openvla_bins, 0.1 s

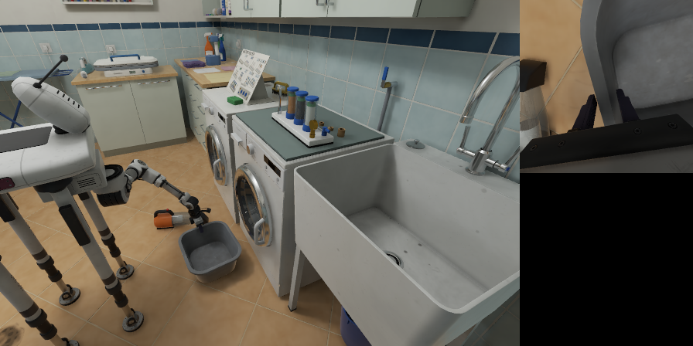R -389 366 1628, 10 82 56, 50 45 -74, 36. Base. Camera 1307, -1 -85 -53

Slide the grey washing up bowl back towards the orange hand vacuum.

128 128 128 127 128 128 177 128 128 128
